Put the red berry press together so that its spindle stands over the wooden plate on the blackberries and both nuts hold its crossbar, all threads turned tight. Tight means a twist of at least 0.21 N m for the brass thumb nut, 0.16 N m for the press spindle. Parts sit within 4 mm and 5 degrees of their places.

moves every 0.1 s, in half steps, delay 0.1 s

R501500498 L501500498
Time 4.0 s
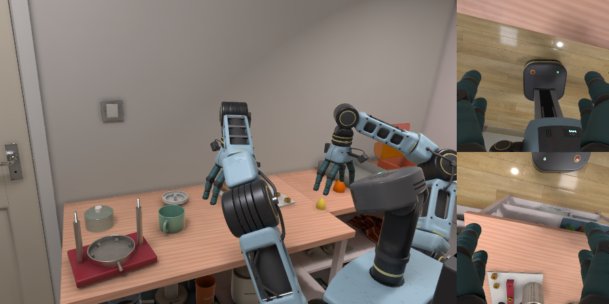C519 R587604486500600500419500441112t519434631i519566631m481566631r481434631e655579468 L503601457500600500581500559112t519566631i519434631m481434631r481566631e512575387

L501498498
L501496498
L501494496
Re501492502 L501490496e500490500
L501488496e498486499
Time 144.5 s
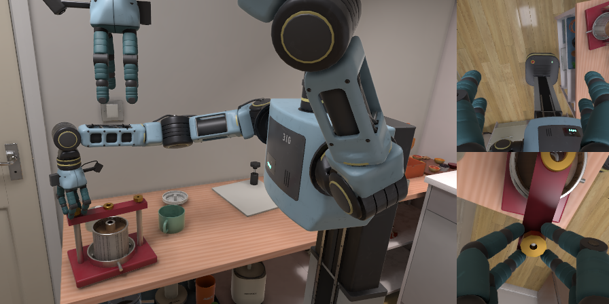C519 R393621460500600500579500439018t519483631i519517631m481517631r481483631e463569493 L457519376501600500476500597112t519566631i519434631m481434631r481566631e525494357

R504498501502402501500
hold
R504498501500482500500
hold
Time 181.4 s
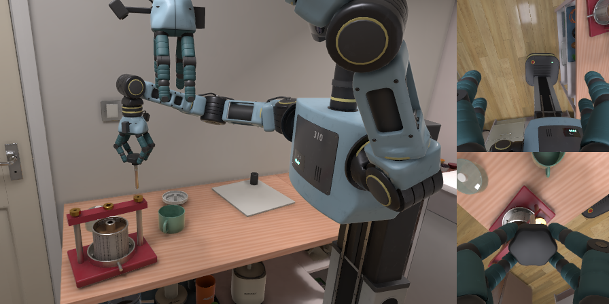C519 R428590489501600500598499480031t520477630i519524630m481524631r481476630e489558528 L476520385500600500476500597112t519566631i519434631m481434631r481566631e544494365

R438498418501444504500i502466484m502465483r502534483
R456498444501460504500i502466484m502465483r502535483
R474498468501476504500i502466484m502465483r502535483
Ri502466484m502465483r502535483
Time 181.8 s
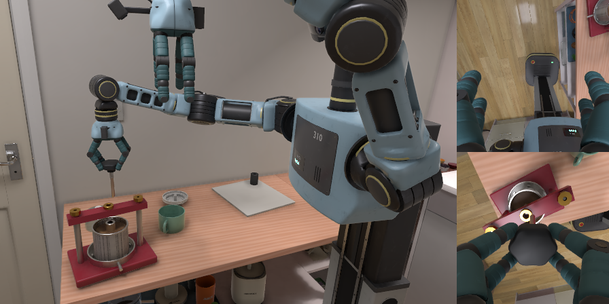C519 R416590473501600500599499516031t520477630i519524630m481524631r481476630e481553508 L476520384501600500476500597112t519566631i519434631m481434631r481566631e544494366

Ri502466484m502465483r502534483
Ri502466484m502465483r502535483
Ri502466484m502465483r502535483
Ri502466484m502465483r502535483
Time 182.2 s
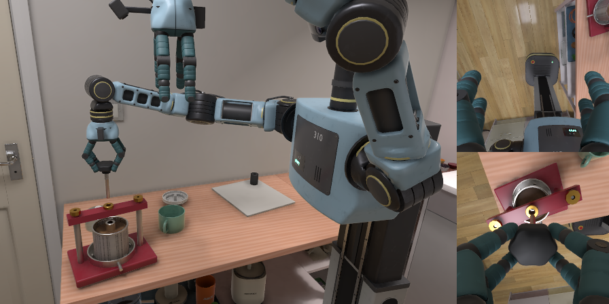C519 R414590471500600500598500520031t520477630i519524630m481524631r481476630e481552505 L476519385500600500476500597112t519566631i519434631m481434631r481566631e544494365

Ri502466484m502465483r502535483
Ri502466484m502465483r502535483
Ri502466484m502465483r502535483
R506498502i502466484m502465483r502535483
Rt498521493i502466484m502465483r502535483
Ri502466484m502465483r502535483
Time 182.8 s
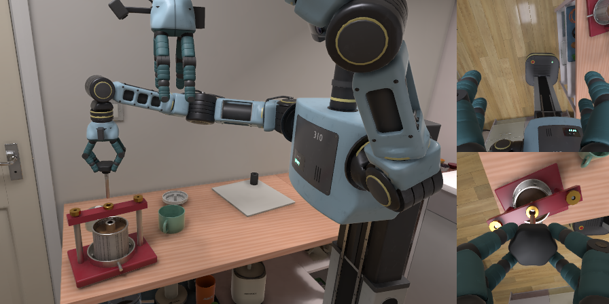C519 R414590472500600500598500520031t520477630i519524630m481524631r481476630e481552505 L476520384501600500476500597112t519566631i519434631m481434631r481566631e544494365

Ri502466484m502464483r502535483
Rt499521492i502466484m502465483r502535483
Ri503466484m502465483r502535483
R504498499500498500500i503466484m503465483r502535483
R502506499498490499500i503466483m503465482r502535482
R502516501498482499500i503466483m503465482r503535482
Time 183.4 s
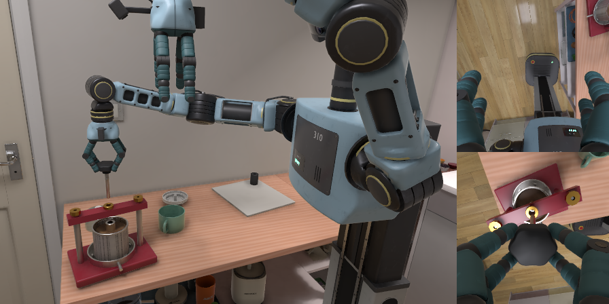C519 R414590472500600500598500521031t519477630i519524630m481524631r481476630e481553506 L476520384501600500476500597112t519566631i519434631m481434631r481566631e544494365

R500522500498480499500i503466483m503465482r503535482
R501524502500486500500i503466484m503465483r503535483
R502522501500492500500i503466484m503465483r503535483
R504520501i503466484m503465483r503535483
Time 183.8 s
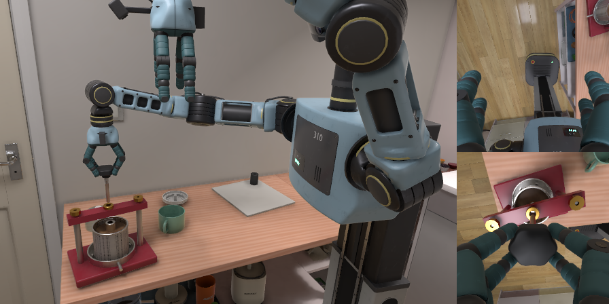C519 R413594472500600500595500530031t519477630i519524630m481524631r481476630e481554506 L476520384501600500476500597112t519566631i519434631m481434631r481566631e544494365

R504524499i503466484m503465483r503535483
R504530499i503466484m503465483r503535483
R504542499i503466483m503465482r503535482
R504550499i503466483m503465482r503535482
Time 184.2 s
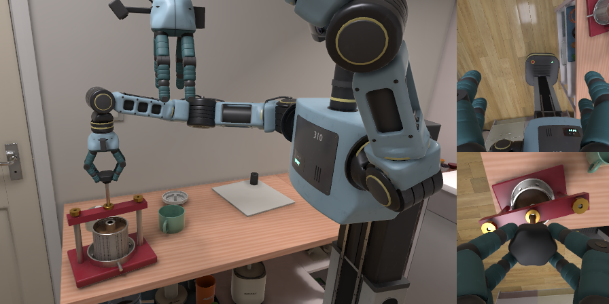C519 R413599472500600500595500531031t519477630i519524630m481524631r481476630e481556506 L476519384501600500476500597112t519566631i519434631m481434631r481566631e544494365

R502552499i503466484m503465483r503535483
R504548499i503466484m503465483r503535483
R504540499i503466484m503465483r503535483
R504532499i503466483m503465482r503535482
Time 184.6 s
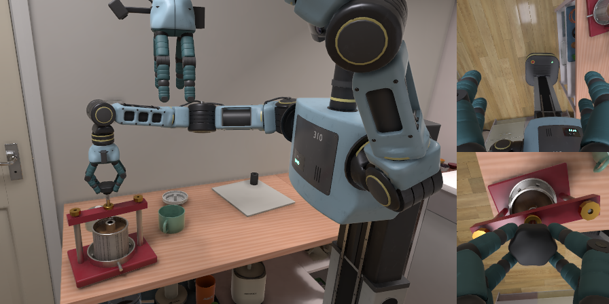C519 R413607472500600500595500531031t519477630i519524630m481524631r481476630e481560507 L476520385501600500476500597112t519566631i519434631m481434631r481566631e544494365

R504524501i503466483m503465482r503535482
R504518501i503466484m503465483r503535483
R504510499i503466484m503465483r503535483
R504504499i503466484m503465483r503535483
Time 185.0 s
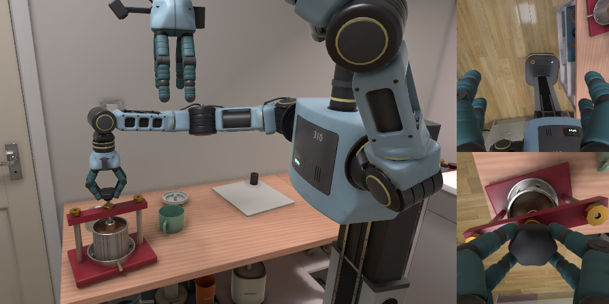C519 R413612472500600500595500531031t519476630i519524630m481524631r481476630e482563507 L476520384501600500476500597112t519566631i519434631m481434631r481566631e544494366

Ri503466483m503465483r503535482
Ri503466483m503465483r503535482
Ri503466483m503465483r503535482
Ri503466484m503465483r503535482
R505496497500508500500t499519494i503469486m503468486r503532485
R505496497500524500500t499518494i503471487m503470487r503530486
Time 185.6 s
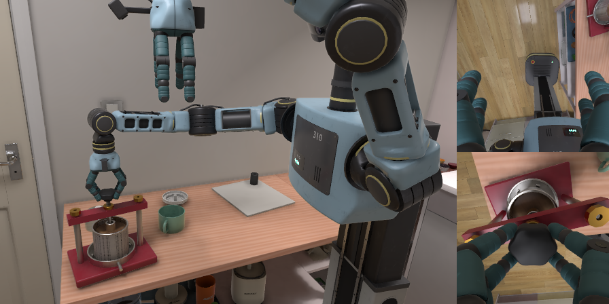C519 R413613472500600499595500531031t519476630i519524630m481524631r481476630e482563507 L476520385501600500476500597112t519566631i519434631m481434631r481566631e544494365

R505498497500554500500t499517495i503472488m503471488r503529487
R505498497500594500500t499516495i503473489m503473489r503528488e501498496
R504498499500626500500t499515495i503474489m503473489r503527488
R504498499500644500500i503475490m503474490r503526489
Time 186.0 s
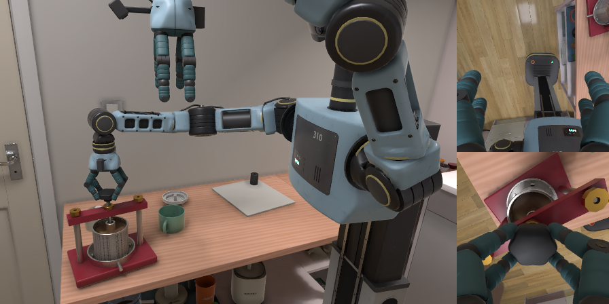C519 R413613472500600499600500496032t519476630i519524630m481524631r481476630e482563507 L476519385501600500476500597112t519566631i519434631m481434631r481566631e544494365

R504498499500650500500t499515496i503475491m503474490r503526489
R504498499500652500500i503475491m503474490r503526489
R504498499500652500500i503475490m503474490r503526489
R504498499500650500500i503475490m503474490r503526489
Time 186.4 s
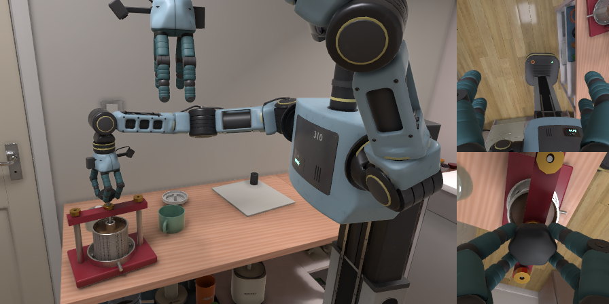C519 R413613472500600499562500422032t519476631i519524630m481524631r481475630e482564507 L476519384501600500476500597112t519566631i519434631m481434631r481566631e544494365

R504498499498650499500i503476490m503475490r503526489e499502496
R504498499498650499500i503476491m503475491r503526490
R504498499498650499500i504476491m503475491r503526490
R504498499500650500500i504476491m504475491r503525490
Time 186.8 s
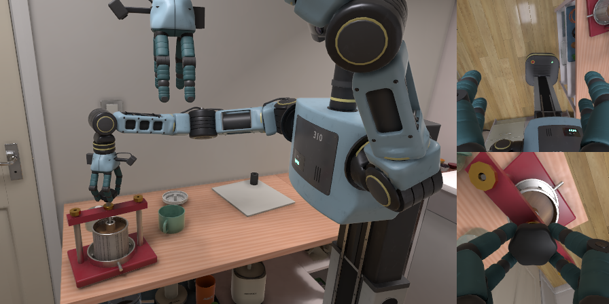C519 R413613472499600499480499402032t519476631i519524630m481524631r481475630e482565507 L476520384501600500476500597112t519566631i519434631m481434631r481566631e544494365

R504498499500650500500t499514496i504476491m504475491r503525490
R504498499500652500500i504477491m504476491r504525490
R504498499499652502500i504477491m504476491r504525490
R504498499499652502500i504477491m504476491r504525490e500506492
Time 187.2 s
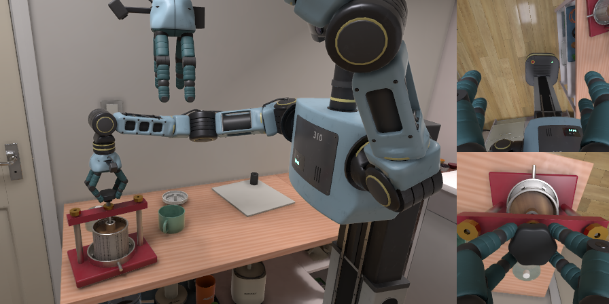C519 R413613472499600500412500452032t519476631i519524631m481524631r481475630e482567506 L476520384501600500476500597112t519566631i519434631m481434631r481566631e544494366

R504498499499650502500i504477491m504476491r504525490
R504498499498650499500i504477491m504476491r504525490
R504498499498650499500i504477491m504476491r504525490
R505498497500650500500i504477491m504476491r504525490
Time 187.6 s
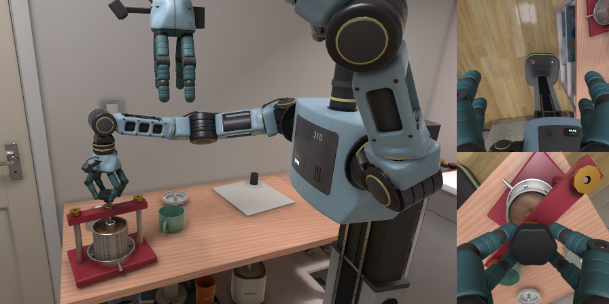C519 R413613472500600500407499537032t519476631i519524631m481524631r481476630e482568505 L476520384501600500476500597112t519566631i519434631m481434631r481566631e544494365

R505498497500650500500i504477491m504476491r504525490e499504487
R505498497500652500500i504477491m504476491r504525490
R505498497500652500500i504477491m504476491r504524490
R505498497500652500500i504477491m504476491r504525490
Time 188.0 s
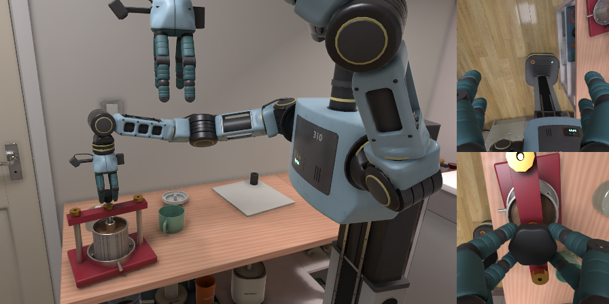C519 R413613472500600500469500595032t519476631i519524631m481524631r481476630e482570504 L476519385501600500476500597112t519566631i519434631m481434631r481566631e544494365

R505498497500650500500i504477491m504476491r504525490
R504498499499650502500i504477491m504476491r504525490e500506492
R505498497500624500500i504477491m504476491r504525490
R505498497500578500500i504477491m504476491r504525490
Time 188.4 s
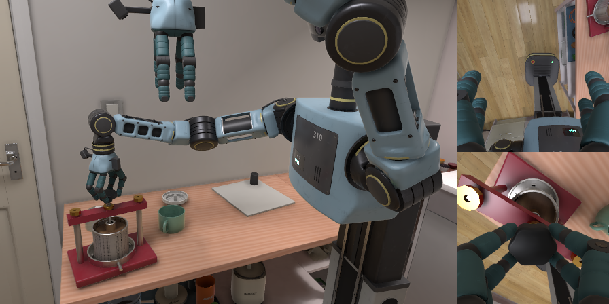C519 R413613472500600500552500585032t519476631i519524630m481524631r481476630e483571502 L476520385501600500476500597112t519566631i519434631m481434631r481566631e544494365

Ri504477491m504476491r504525490
Ri504477491m504476491r504525490
Ri504477491m504476491r504525490
Ri504477491m504476491r504525490
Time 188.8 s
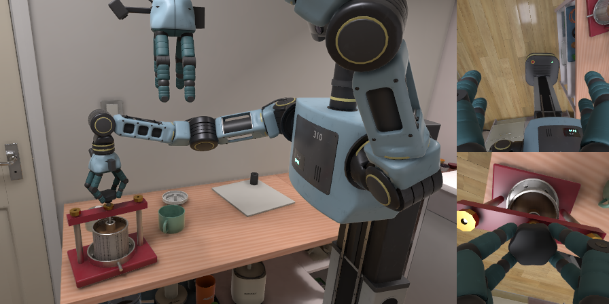C519 R413614472500600500571500570032t519476631i519524631m481525631r481475630e483572502 L476519385501600500476500597112t519566631i519434631m481434631r481566631e544494365

R505498497t499511497i503482494m503481494r503519493
Rt500504499i501494498m501494498r501507498
R505498497501494502500t500499500i500501500m500501500r500499500
R505498497501484502500t500497500i500503500m500503500r500497500
R506498500499468502500t500495500i500504500m500504500r500495500
R506498500500430500500t499491500i500508500m500508500r500492500
R504498499500392500500i500508500r500494500
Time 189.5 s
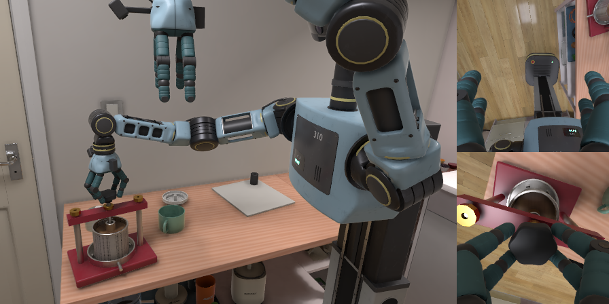C519 R413613472500600500563500578041t519472631i519528631m481528631r481472631e483572502 L476519384501600500476500597112t519566631i519434631m481434631r481566631e544494365

R504498499500364500500t499496500i500505500m500504500
R502498501500354500500i500501500
R504498501500350500500
R502496501500350500500e496482505
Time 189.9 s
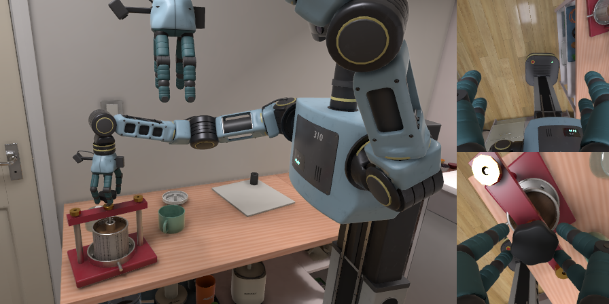C519 R413614472500600500492500600052t518466631i519534631m481533631r481467631e483571503 L476520384501600500476500597112t519566631i519434631m481434631r481566631e544494365

R504496499500350500500
R504498501500350500500
R504498501500350500500
R502498501500350500500
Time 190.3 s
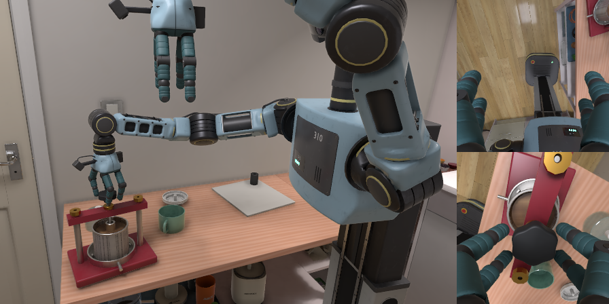C519 R413613472500600500419500558051t518466631i519534631m481533631r481467631e482569505 L476519384500600500476500597112t519566631i519434631m481434631r481566631e544495366

R502498499500350500500
R504498499500348500500
R504498499500348500500e498486501
R504498499500348500500
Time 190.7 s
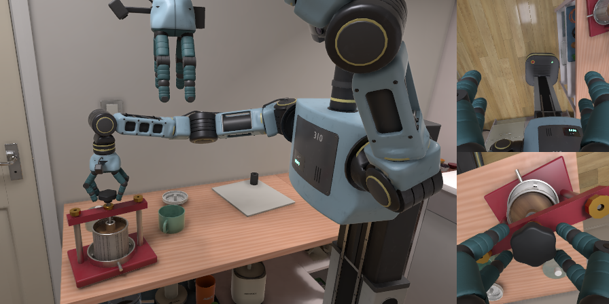C519 R413613472500600500403500475051t518466631i519534631m481533631r481467631e482568505 L476520384501600500476500597112t519566631i519434631m481434631r481566631e544495366

R502498501500350500500
R504498501500350500500
R504498501500350500500
R504498499500350500500
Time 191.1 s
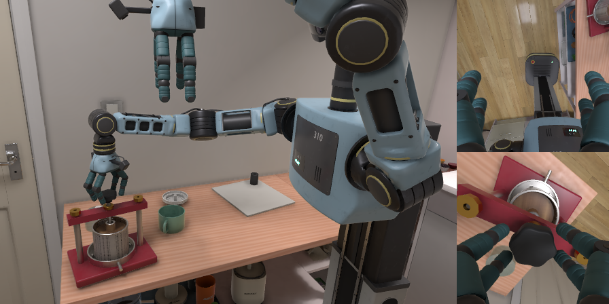C519 R413613472500600500457500410051t518466631i519534631m481533631r481467631e482566506 L476520384501600500476500597112t519566631i519434631m481434631r481566631e544494366

R502498499502350501500
R502498499502350501500
R502498499502350501500e499486498
R504498499500348500500
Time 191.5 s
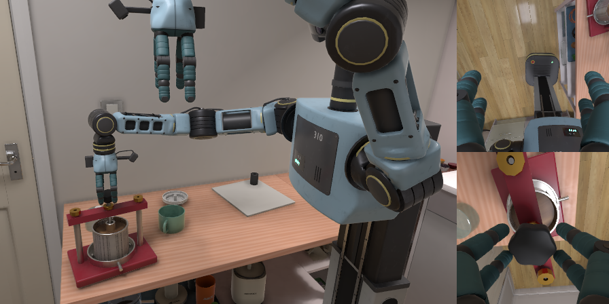C519 R413613472500600500542500409051t518466631i519534631m481533631r481467631e482565507 L476520384501600500476500597112t519566631i519434631m481434631r481566631e544494366

R504498499500348500500
R504498501500358500500
R504500501500398500500
hold
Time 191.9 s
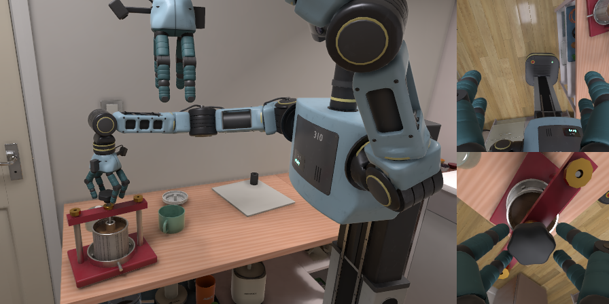C519 R413613472500600500596500471051t518466631i519534631m481533631r481467631e482564507 L476520384501600500476500597112t519566631i519434631m481434631r481566631e544494365

hold
hold
hold
R502498499499504502500t500506500i500494500m500494500r500505500
R502498499500510500500t500502500i500497500m500497500r500503500
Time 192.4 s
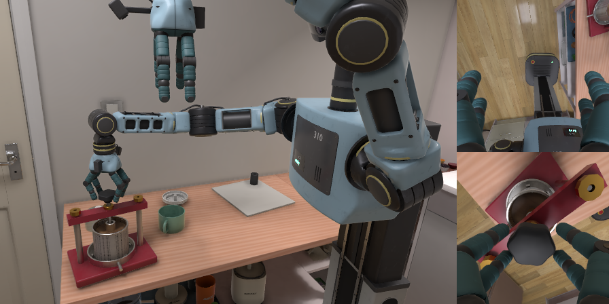C519 R413613472500600500599500486051t518466631i519534631m481533631r481467631e482564507 L476520384501600500476500597112t519566631i519434631m481434631r481566631e544494365

R504498499500522500500t500510498i500485497m500484497r500516497
R504498499500540500500t500505500i500495500m500495500r500504500
R504498499500576500500i500496501m500496501r500504501
R504498499500612500500t500504500i500494500m500495500r500507500
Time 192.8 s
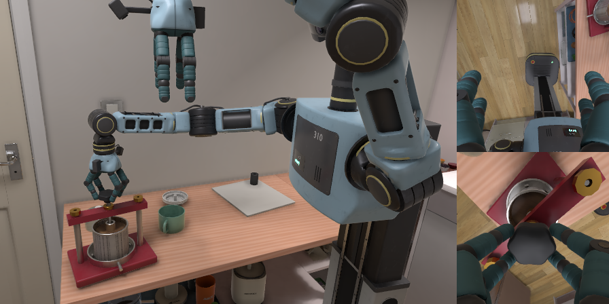C519 R413613472500600500597500475037t518472630i519525630m481525630r481474630e482564507 L476520384501600500476500597112t519566631i519434631m481434631r481566631e544494365

R504500499500638500500t500513496i500479493m500479493r500522493e502502494
R504500499500648500500t500522492i500467485m500467485r500534485
R504500501500652500500t500523491i500467484m500467484r500536483
R506500502500652500500t500522492
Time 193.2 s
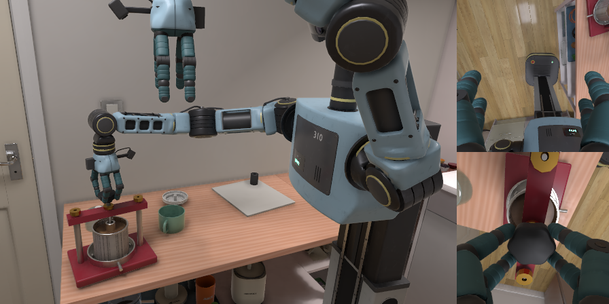C519 R413613472499600500558500418033t518474630i519523630m481523630r481475631e482564507 L476520384501600500476500597112t519566631i519434631m481434631r481566631e544494365

R506500500500652500500
R506500500500652500500i500467484r500534484
R506500500498652499500
R506500500498652499500e500502494
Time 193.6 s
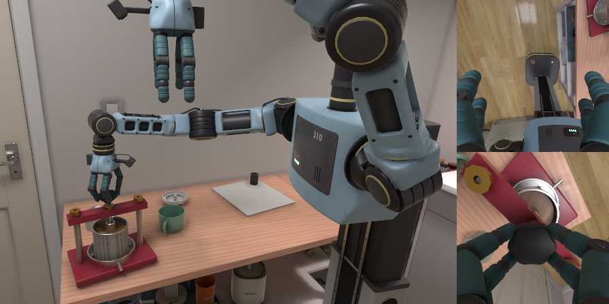C519 R413614472499600500474500404032t519475630i519523630m481522630r481475630e482566507 L476520384501600500476500597112t519566631i519434631m481434631r481566631e544494365

R506500500498652499500
R506500500500650500500
R507500498500650500500
R507500498500652500500
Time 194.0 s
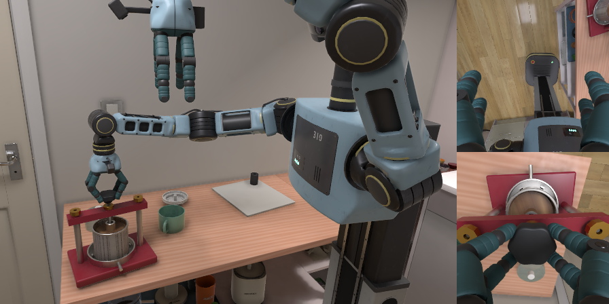C519 R413614472499600500409499459032t519475630i519523630m481523630r481476630e482567506 L476520385501600500476500597112t519566631i519434631m481434631r481566631e544494365

R507500498498652499500
R507500498498652499500
R507500498498652499500
R507500498500652500500e501506490
